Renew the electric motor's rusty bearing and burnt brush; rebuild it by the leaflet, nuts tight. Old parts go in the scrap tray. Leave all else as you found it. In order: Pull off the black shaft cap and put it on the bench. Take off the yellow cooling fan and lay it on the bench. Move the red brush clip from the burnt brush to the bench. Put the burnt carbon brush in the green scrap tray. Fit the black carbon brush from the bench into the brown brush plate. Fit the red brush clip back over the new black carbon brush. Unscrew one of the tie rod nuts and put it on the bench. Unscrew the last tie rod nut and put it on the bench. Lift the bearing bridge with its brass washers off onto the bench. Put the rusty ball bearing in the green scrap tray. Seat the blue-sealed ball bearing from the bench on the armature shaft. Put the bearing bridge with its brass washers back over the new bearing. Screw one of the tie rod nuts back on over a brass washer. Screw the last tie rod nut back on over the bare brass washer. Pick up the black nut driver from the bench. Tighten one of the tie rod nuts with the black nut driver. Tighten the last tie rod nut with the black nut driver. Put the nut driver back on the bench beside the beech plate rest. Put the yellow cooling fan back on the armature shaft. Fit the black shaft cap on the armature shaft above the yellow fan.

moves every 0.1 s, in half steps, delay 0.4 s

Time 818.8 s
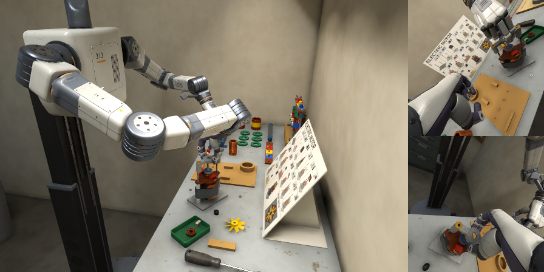C523 R504619475498600502433497574033t515522624i524571625m507569625r490543556l478542551e462568407 L510618531500600500428500569010t517471606i517435608m506456574r490460566l478461560e445575615

hold
hold
hold
hold
R501502498
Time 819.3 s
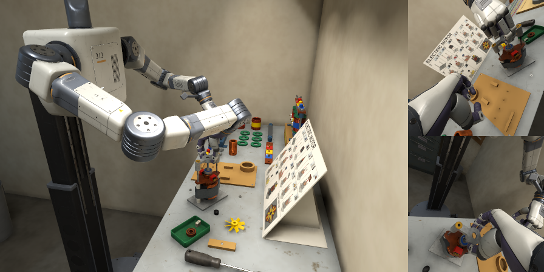C523 R503618475496600502433496575033t515522624i524571625m507569625r490543556l478542551e462568407 L510618531500600500428500569010t517471606i517435608m506456574r490460566l478461560e445575615

R500504500
R500504500500498500500
R499502502
R500500500500498500500
R498500499
R499502497500502500500
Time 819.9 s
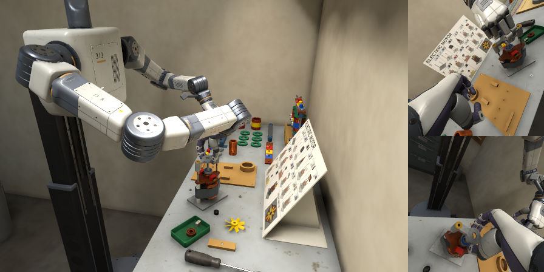C523 R503619475496600502433496574033t515522624i524571625m507569625r490543556l478542551e462568407 L510618531500600500428500569010t517471606i517435608m506456574r490460566l478461560e445575615

R501502498500506500500
hold
R501500503
hold
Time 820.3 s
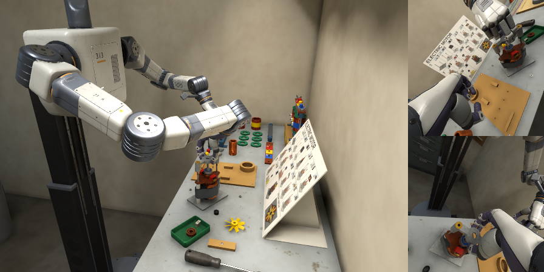C523 R503619475496600502433496574033t515522624i524571625m507569625r490543556l478542551e462569407 L510618531500600500428500569010t517471606i517435608m506456574r490460566l478461560e445575615

R499500502500498500500
R498500499500496500500
R499500497500496500500
R501500498t503522494i497487497
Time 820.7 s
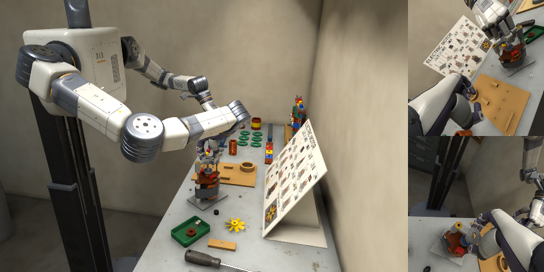C523 R503619475496600502434496575033t515522624i524571625m507569625r490543556l478542551e462569407 L510618531500600500428500569010t517471606i517435608m506456574r490460566l478461560e445575615

hold
R501500503
R499502502500504500500
hold
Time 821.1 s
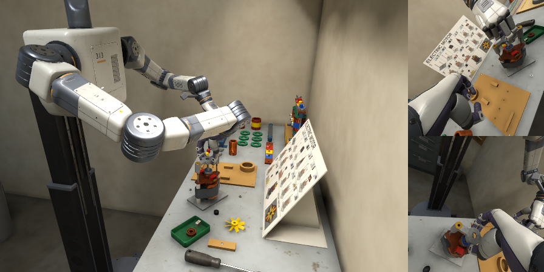C523 R503619474496600502433496574034t515522624i524571625m507569625r490543556l478542551e462569408 L510618531500600500428500569010t517471606i517435608m506456574r490460566l478461560e445575615

R498500499500504500500
R499500497
R499502497500500500500
R501502498500498500500
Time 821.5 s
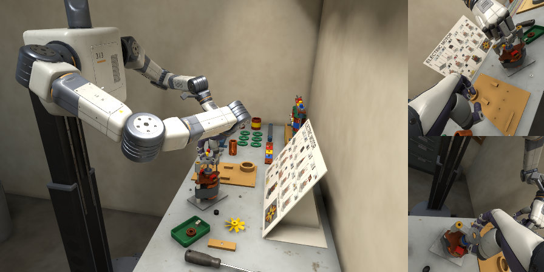C523 R503620475496600502434496575034t515522624i523571626m507569625r490543556l478542551e462569407 L510618531500600500428500569010t517471606i517435608m506456574r490460566l478461560e445575615

R500502500
R499502502500498500500
hold
hold
